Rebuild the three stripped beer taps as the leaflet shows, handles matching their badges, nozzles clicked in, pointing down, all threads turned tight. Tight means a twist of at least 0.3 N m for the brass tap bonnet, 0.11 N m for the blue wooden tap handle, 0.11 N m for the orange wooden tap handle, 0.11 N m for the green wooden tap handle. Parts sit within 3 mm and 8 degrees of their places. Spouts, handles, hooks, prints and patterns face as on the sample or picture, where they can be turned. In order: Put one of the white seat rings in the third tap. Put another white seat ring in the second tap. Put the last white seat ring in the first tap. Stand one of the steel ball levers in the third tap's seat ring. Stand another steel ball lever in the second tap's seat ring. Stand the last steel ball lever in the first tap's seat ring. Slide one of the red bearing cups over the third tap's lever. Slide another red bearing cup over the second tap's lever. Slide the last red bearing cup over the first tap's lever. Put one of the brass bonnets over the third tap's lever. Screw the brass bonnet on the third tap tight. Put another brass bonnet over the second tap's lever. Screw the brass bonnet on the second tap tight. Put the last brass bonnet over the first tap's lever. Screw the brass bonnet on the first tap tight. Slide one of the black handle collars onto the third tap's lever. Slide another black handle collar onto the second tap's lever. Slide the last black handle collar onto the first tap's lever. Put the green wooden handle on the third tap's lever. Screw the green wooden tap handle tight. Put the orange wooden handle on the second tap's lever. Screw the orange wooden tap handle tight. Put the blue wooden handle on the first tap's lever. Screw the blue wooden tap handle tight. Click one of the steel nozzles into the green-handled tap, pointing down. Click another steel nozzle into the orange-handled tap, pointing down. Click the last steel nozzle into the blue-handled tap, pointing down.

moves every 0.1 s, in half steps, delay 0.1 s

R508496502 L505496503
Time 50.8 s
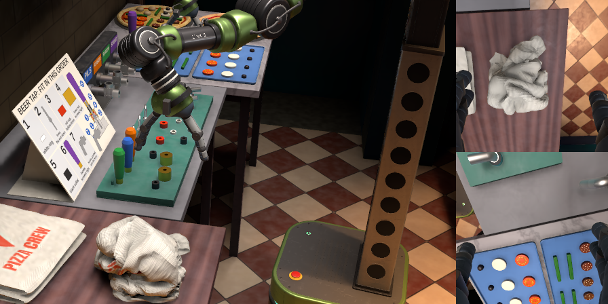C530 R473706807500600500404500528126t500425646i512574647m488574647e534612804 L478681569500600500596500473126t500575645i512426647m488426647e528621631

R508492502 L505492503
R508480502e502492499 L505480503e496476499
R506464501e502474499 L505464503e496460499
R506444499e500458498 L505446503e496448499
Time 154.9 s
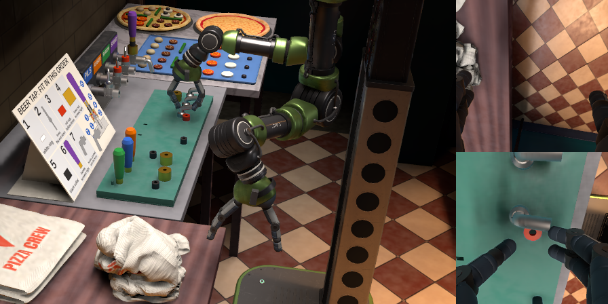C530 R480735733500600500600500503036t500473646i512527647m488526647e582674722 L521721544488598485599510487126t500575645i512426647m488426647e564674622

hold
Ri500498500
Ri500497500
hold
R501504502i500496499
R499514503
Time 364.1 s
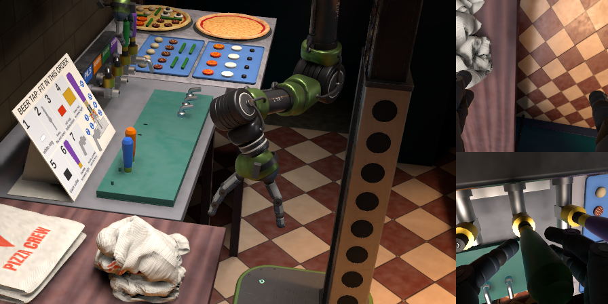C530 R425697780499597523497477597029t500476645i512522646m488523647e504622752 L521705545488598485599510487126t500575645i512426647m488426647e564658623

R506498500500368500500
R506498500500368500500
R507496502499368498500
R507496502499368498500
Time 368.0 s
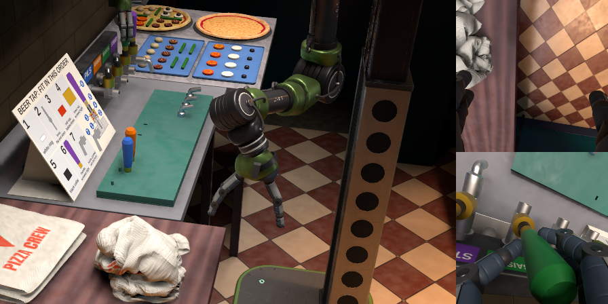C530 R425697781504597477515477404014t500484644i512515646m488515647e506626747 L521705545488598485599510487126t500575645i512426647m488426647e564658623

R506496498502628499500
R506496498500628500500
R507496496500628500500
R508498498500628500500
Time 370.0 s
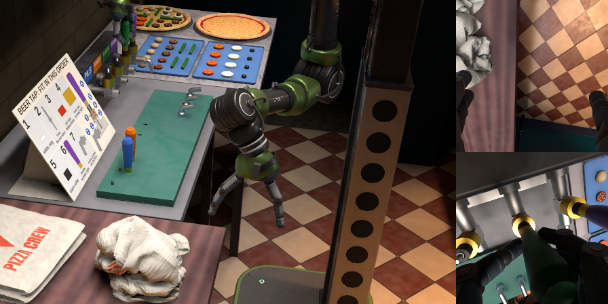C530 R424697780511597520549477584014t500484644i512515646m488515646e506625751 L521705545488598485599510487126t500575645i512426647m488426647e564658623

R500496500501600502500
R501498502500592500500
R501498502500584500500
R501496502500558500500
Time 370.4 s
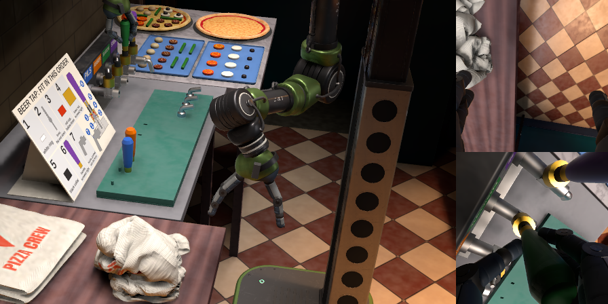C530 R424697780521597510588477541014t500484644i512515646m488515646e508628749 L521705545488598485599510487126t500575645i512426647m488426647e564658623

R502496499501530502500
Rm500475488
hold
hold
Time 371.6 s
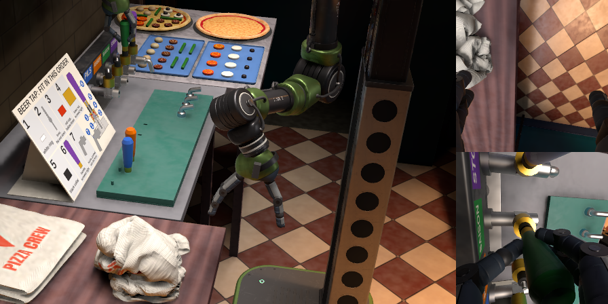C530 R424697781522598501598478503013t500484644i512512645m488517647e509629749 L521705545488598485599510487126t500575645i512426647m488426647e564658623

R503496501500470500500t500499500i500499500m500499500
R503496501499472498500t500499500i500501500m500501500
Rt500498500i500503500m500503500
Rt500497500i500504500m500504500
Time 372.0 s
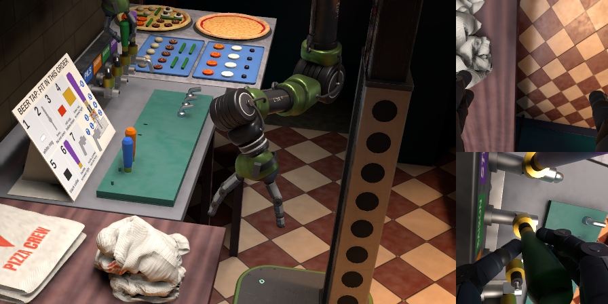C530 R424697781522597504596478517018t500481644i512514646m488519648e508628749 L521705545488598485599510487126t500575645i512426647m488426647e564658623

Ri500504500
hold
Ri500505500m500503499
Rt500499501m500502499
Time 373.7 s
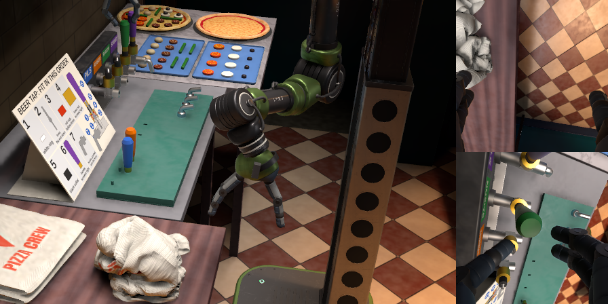C530 R426680771520598505595480524042t500470646i512529647m488529647e513635743 L521705545488598485599510487126t500575645i512426647m488426647e564658623

R525512364496476506500
R527518363496476506500
R525524365496476506500
R526526367496476506500
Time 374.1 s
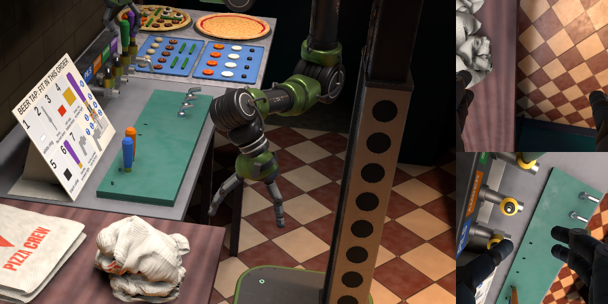C530 R430682747515599505591484538042t500470646i512529647m488529647e521643733 L521705544488598485599510487126t500575645i512426647m488426647e564658623

R524528368496476506500
R525530370496478506500
R524532368494478506500
R525534370494478506500
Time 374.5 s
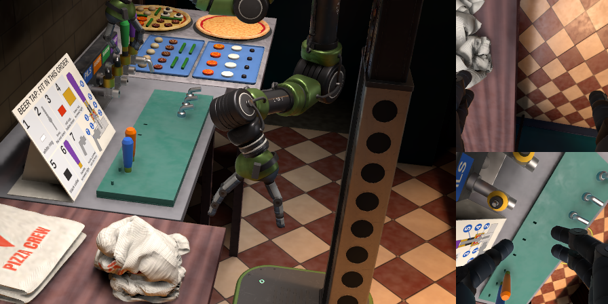C530 R433687724511599505586488550042t500470646i512529647m488529647e528647725 L521705544488598485599510487126t500575645i512426647m488426647e564658623

R525536370494476508500
R525540372496476508500
R525542372496476508500
R525544372496478506500
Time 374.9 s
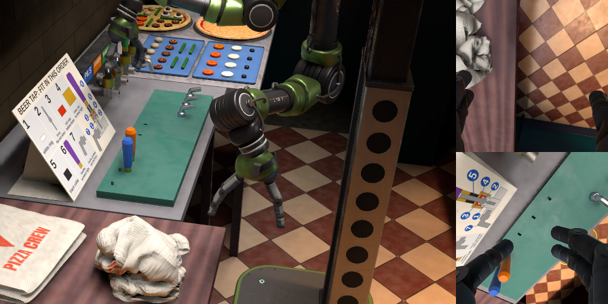C530 R437694702506600504578493562042t500470646i512529647m488529647e533650718 L521705544488598485599510487126t500575645i512426647m488426647e564658622

R524546374494478506500
R523550377494478506500
R522556381496478506500
R520558394496482506500
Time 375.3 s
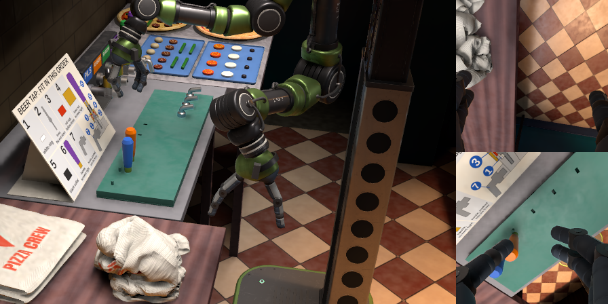C530 R441702680503600502569497572042t500470646i512529647m488529647e535650713 L521705544488598485599510487126t500575645i512426647m488426647e564658622

R518556414497484505500
R514550439497490505500
R510540465497494503500
R506526485
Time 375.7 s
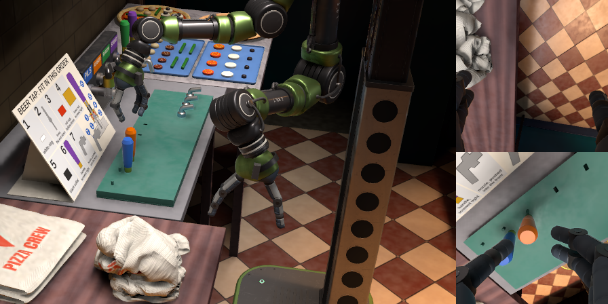C530 R443712665500600501563499578042t500470646i512529647m488529647e535649709 L521706544488598485599510487126t500575645i512426647m488426647e564658622

R503512497
hold
hold
hold
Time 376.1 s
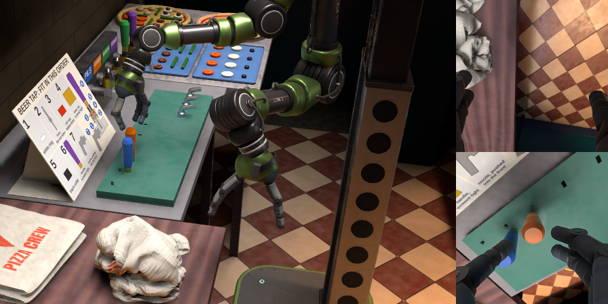C530 R443715664500600500562500578042t500470646i512529647m488529647e535649709 L521705544488598485599510487126t500575645i512426647m488426647e564658622

hold
hold
R501500504
hold
hold
R501498504
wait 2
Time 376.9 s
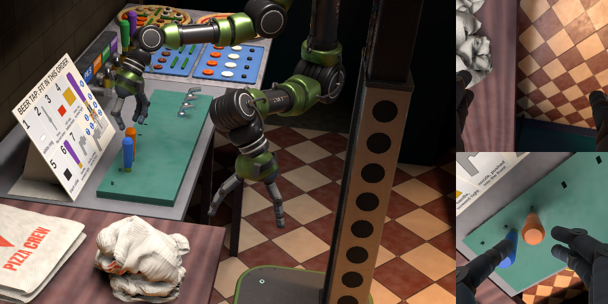C530 R443715664500600500562500578042t500470646i512529647m488529647e535649709 L521705544488598485599510487126t500575645i512426647m488426647e564658622

R503512501500498500500
R503528501
R503546501
R503558503
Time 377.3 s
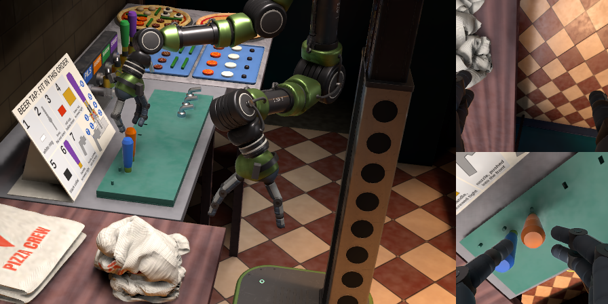C530 R443719664500600500562500579042t500470646i512529647m488529647e534649708 L521705544488598485599510487126t500575645i512426647m488426647e564658622

R503562503
R503558501
R503550501
R503540501
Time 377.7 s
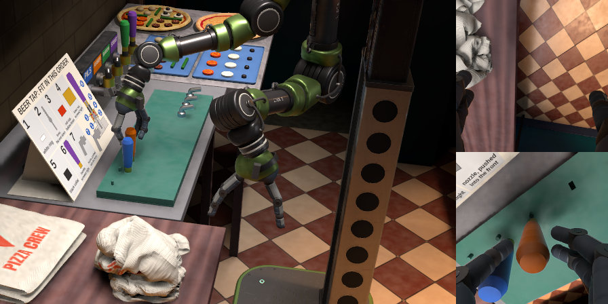C530 R443729664500600500562500579042t500470646i512529647m488529647e531647707 L521705544488598485599510487126t500575645i512426647m488426647e564658622

R503528501
R503516501
R503508501
hold
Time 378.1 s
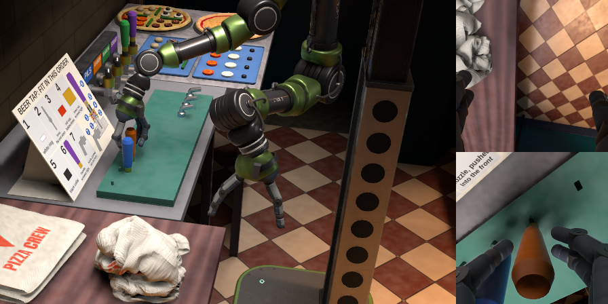C530 R443734664500600500562500579042t500470646i512529647m488529647e530647707 L521705544488598485599510487126t500575645i512426647m488426647e564658622

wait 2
Rt500505500i500495500m500495500
hold
Rt500506500i500495500m500495500
Rt500506500i500495500m500495500
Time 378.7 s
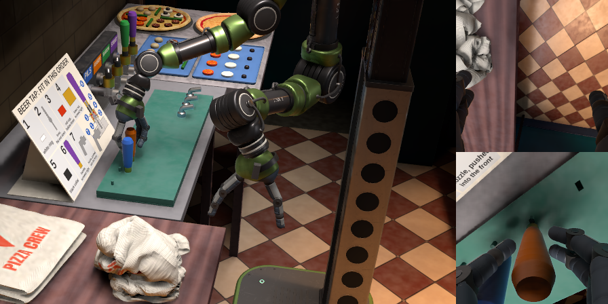C530 R443734664500600500562500579033t500475646i512525647m488525647e530647707 L521705544488598485599510487126t500575645i512426647m488426647e564658622

Rt500506500i500495500m500495500
Rt500506500i500495500m500495500
Rt500506500i500494500m500495500
Rt500506500i500495500m500495500
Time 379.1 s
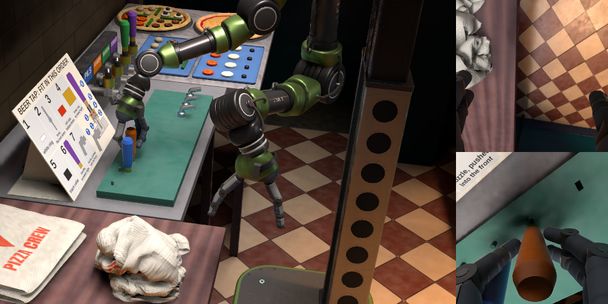C530 R443734664500600500562500579021t500481646i512520647m488520647e530647707 L521705544488598485599510487126t500575645i512426647m488426647e564658622

Rt500503500i500494500m500495500
Rt500503499i500498499m500498499
Rt500508497i500494498m500495498
Rt500513494i500491496m500492496
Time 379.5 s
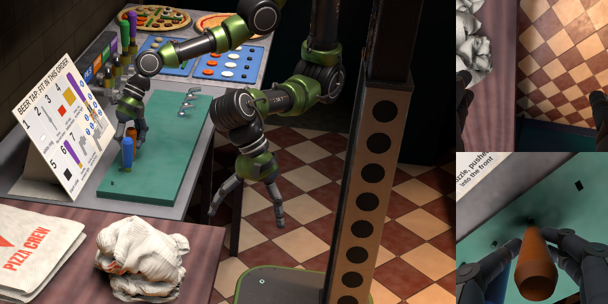C530 R443734664500600500562500579019t500482646i512518647m488518647e530647707 L521705544488598485599510487126t500575645i512426647m488426647e564658622

R503492501t500514494i500490496m500490496
R503480501i500489496m500489496
R501462508
R497442522500496500500
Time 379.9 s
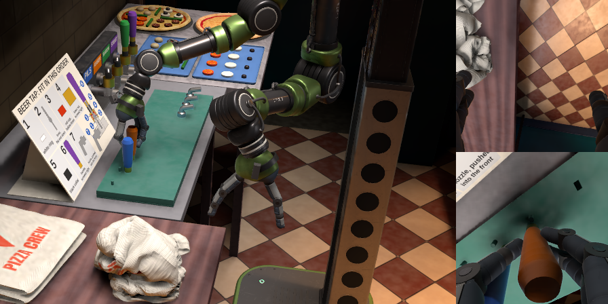C530 R443731664500600500562500579017t500484645i512518647m488518646e531647707 L521705544488598485599510487126t500575645i512426647m488426647e564658622

R490428547500492500500
R484422575500486500500
R480424595502482499500
R476428607502480499500
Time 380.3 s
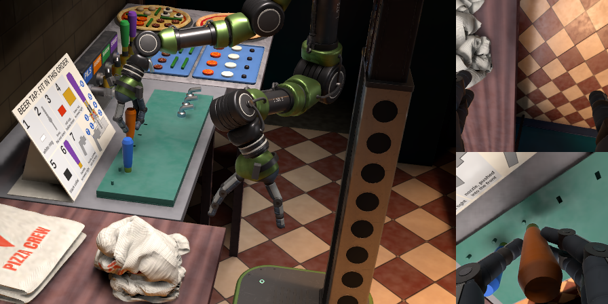C530 R441719675500600500556500583017t500484645i512518647m488518646e533649712 L521705544488598485599510487126t500575645i512426647m488426647e564658622

R476434613502480499500
R475438616502478499500
R473442618502478499500
R473446618502478499500
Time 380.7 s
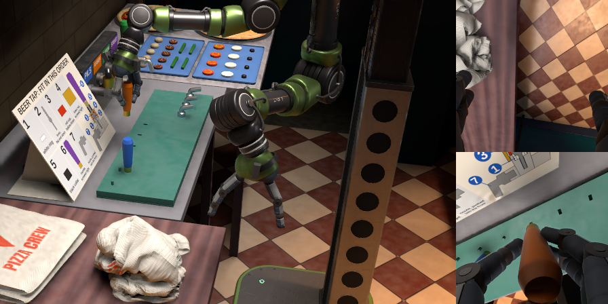C530 R436708694500600501545499589017t500484645i512518647m488518646e530648719 L521705544488598485599510487126t500575645i512426647m488426647e564658622

R473448618502478499500
R474450620501478497500
R474452620501476497500
R473454623502476499500
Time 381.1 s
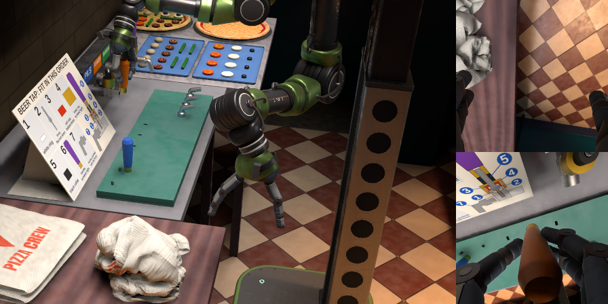C530 R431700715500600502533498595017t500484645i512518647m488518646e523645726 L521705544488598485599510487126t500575645i512426647m488426647e564658622

R472456621502476499500
R472456621502478499500
R474460620502478499500
R476462619502478499500
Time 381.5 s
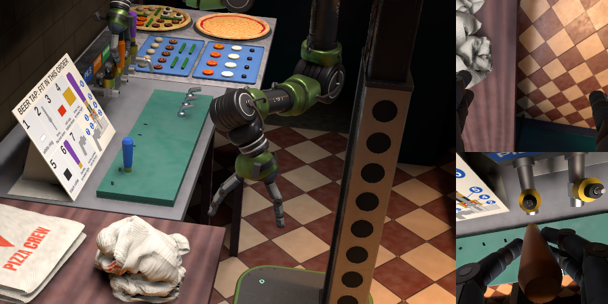C530 R426692736500600502519498598017t500484645i512518647m488518646e514637735 L521705544488598485599510487126t500575645i512426647m488426647e564658623

R477468609502480499500
R480474595500482500500
R486482572500486500500
R491490549500490500500
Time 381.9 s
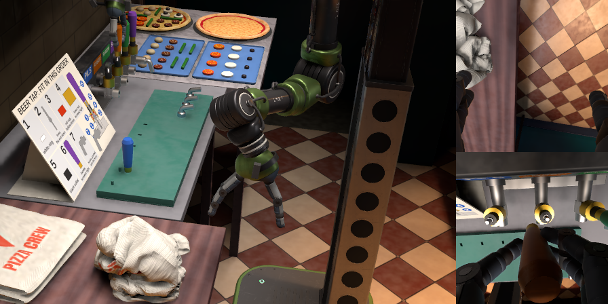C530 R422688753500600502508498600017t500484645i512518647m488518646e506628744 L521705545488598485599510487126t500575645i512426647m488426647e564658623

R496496527
R499498511
hold
hold
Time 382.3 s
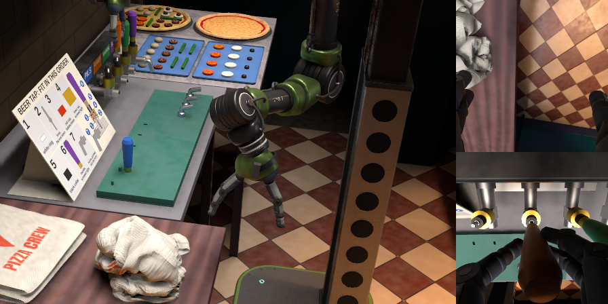C530 R421688757500600503506497600017t500484645i512518647m488518646e504625746 L521705545488598485599510487126t500575645i512426647m488426647e564658623

hold
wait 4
R503506495504500501500
R503514495507500502500
R504522494
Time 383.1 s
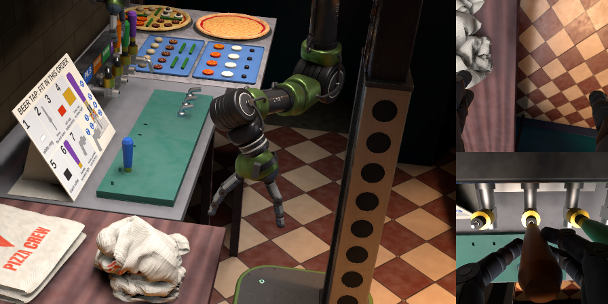C530 R421689756500600504506496600017t500484645i512518647m488518646e505626745 L521705545488598485599510487126t500575645i512426647m488426647e564658623

R503526497
R503526497
R502524499
R504516499
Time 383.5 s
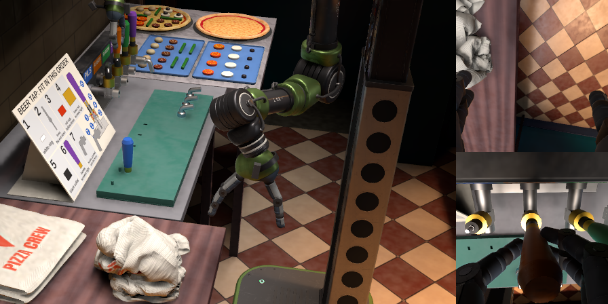C530 R421694756499600506506494600017t500484645i512518647m488518646e505626745 L521705545488598485599510487126t500575645i512426647m488426647e564658623

R504510499
hold
hold
R500500500500542500500
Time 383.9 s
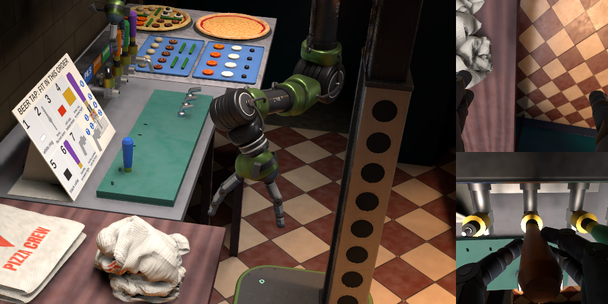C530 R421695756499600506506494600016t500484645i512518647m488518646e505626745 L521705544488598485599510487126t500575645i512426647m488426647e564658623

R498502501500586500500
R499502503500622500500
R501500502500630500500
R501500502500632500500
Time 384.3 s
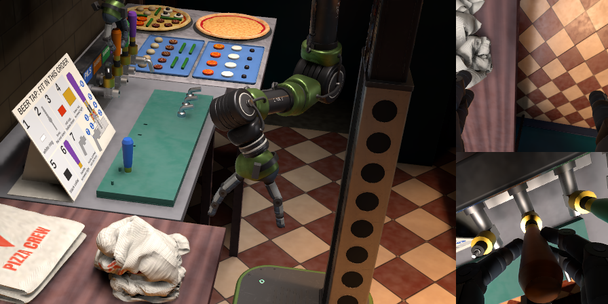C530 R421695756503600505560494580016t500484645i512518647m488518646e512634742 L521705544488598485599510487126t500575645i512426647m488426647e564658623

R501500502501632502500
R499500504501632502500
R499500504501626502500
R501500502501588502500t500511496i500488495
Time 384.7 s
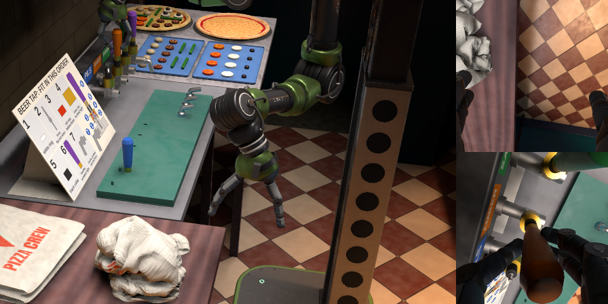C530 R421695757507600501599493515016t500485645i512518647m488518646e518640737 L521705544488598485599510487126t500575645i512426647m488426647e564658623

R500500500501546504500
R502500499
hold
hold
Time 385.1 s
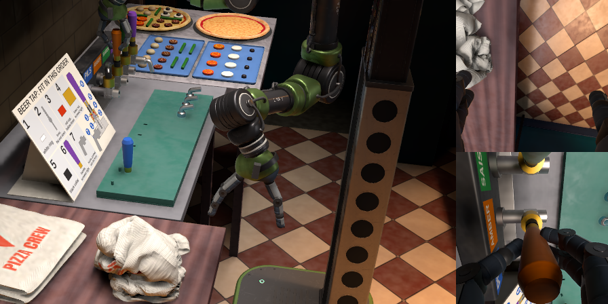C530 R421695757505600501600495495016t500484645i512517646m488518646e520641736 L521705544488598485599510487126t500575645i512426647m488426647e564658623

Rt500509497i500491497m500492497
R503500501499498498500t500503499i500497499m500497499
Rt500499500i500501500m500501500
R502500499499490498500t500498500i500502500m500502500
R504502499500454494500t500497500i500503500m500503500
R503504497503412489500t500496500i500504500m500504500
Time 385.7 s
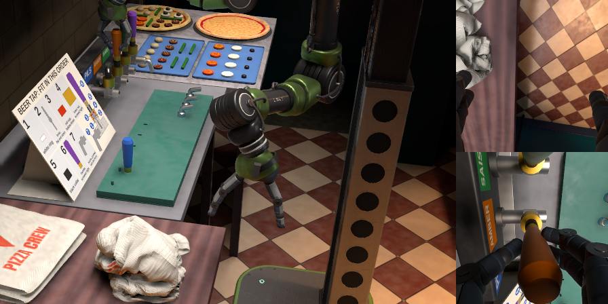C530 R421695757506600501600494498020t500482645i512519646m488520646e519640736 L521705544488598485599510487126t500575645i512426647m488426647e564658623

R503502497504382486500
R501502497504370488500t500496500i500501500m500501500
R503500497505368490500
R503500497504366494500i500501500m500500501
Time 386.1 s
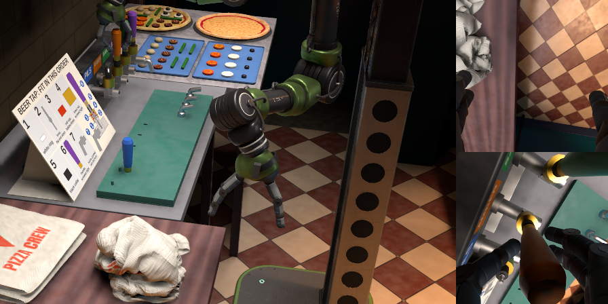C530 R421696756511599510578485560028t500478645i512522646m488523646e511634740 L521705545488598485599510487126t500575645i512426647m488426647e564658623

R505500496503366497500m500501500
R506498498502368499500t500499500i500501500
R506498500500368500500
R506498500500368500500
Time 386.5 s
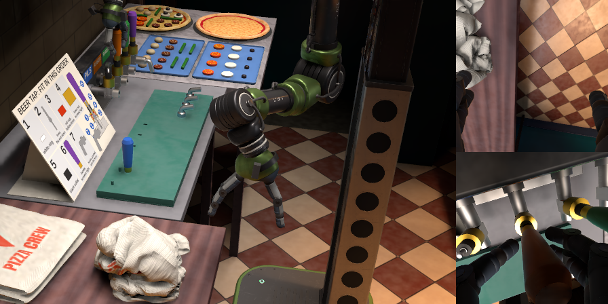C530 R421697756502598518512482598030t500476645i512523646m488523646e505627741 L521705544488598485599510487126t500575645i512426647m488426647e564658623

R506498500499366498500
R506498500499368498500
R505496503499368498500
R505496503498368501500
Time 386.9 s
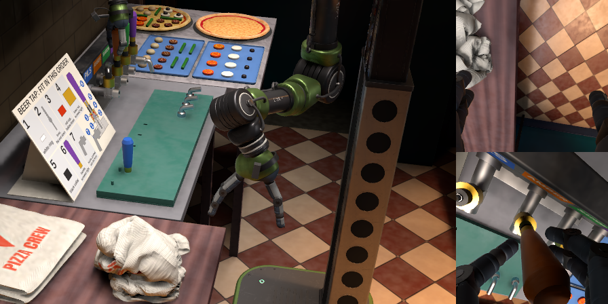C530 R422697757489598514438482577030t500476645i512523646m488523646e499620741 L521705545488598485599510487126t500575645i512426647m488426647e564658623

R504496501498366501500
R506498500500366500500
R505498503502368499500
R503498503502368499500
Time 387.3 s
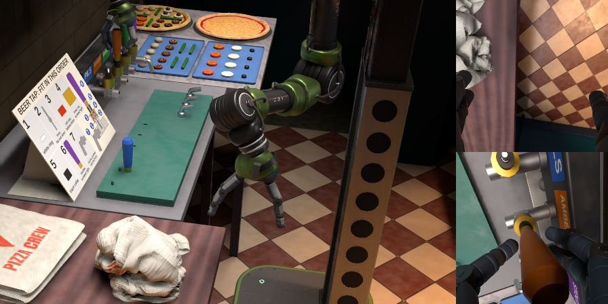C530 R422697757482598501402482510030t500476645i512523646m488523646e497618739 L521705544488598485599510487126t500575645i512426647m488426647e564658623

R503498503500368500500
R503498501499366498500
R503498503502366499500
R501498502502366499500
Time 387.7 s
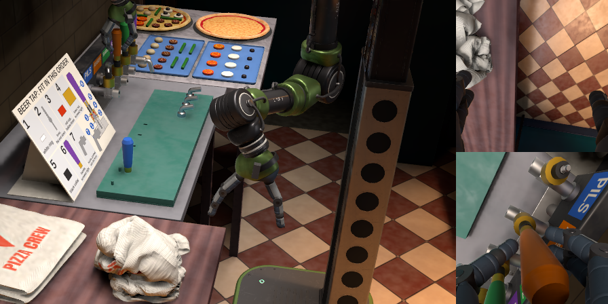C530 R422696757486598488424482437030t500476645i512523646m488523646e500623737 L521705544488598485599510487126t500575645i512426647m488426647e564658623

R501498502502368499500
R500498500500368500500
R500498500500368500500
R500498500501368502500
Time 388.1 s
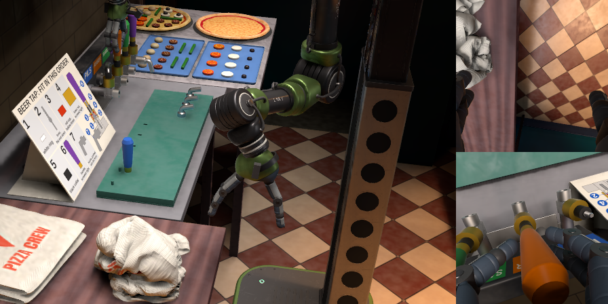C530 R421696757499598482492482402030t500476645i512523646m488523646e506630735 L521705544488598485599510487126t500575645i512426647m488426647e564658623

R498498501501368502500
R500500500501368502500
R499498498501368502500
R499498498501374502500
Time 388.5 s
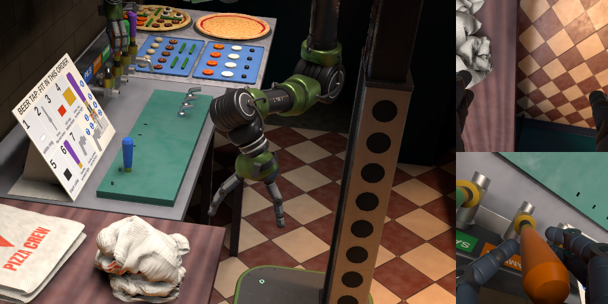C530 R421696757512598486564482425030t500476645i512523646m488523646e511635735 L521705544488598485599510487126t500575645i512426647m488426647e564658623

R500498500501410502500
hold
hold
hold
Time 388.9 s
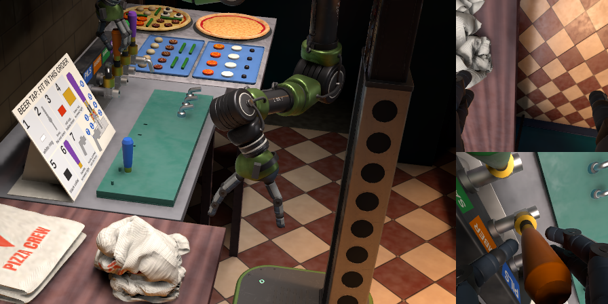C530 R421696757516598494592482464030t500476645i512523646m488523646e513636736 L521705544488598485599510487126t500575645i512426647m488426647e564658623

hold
Rt500504500i500496500m500496500
R504498499500502500500i500495500
Rt500504500m500496500
R502498499500504500500t500504500i500495500m500496500
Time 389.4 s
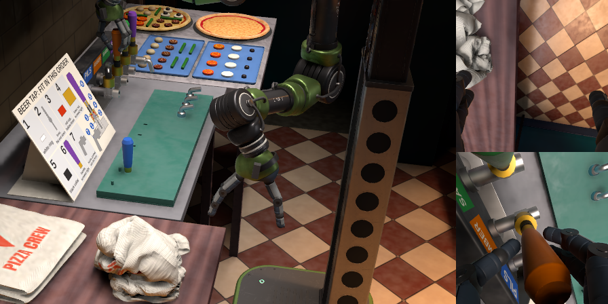C530 R421696757516598494592483464023t500479645i512519646m488520646e513636736 L521705544488598485599510487126t500575645i512426647m488426647e564658623

Rt500504500i500495500m500496500
R503498501500510500500t500504500i500495500m500496500
R505500503500546500500t500499500i500501500m500496500
R505500503500588500500t500503499i500497499m500499500
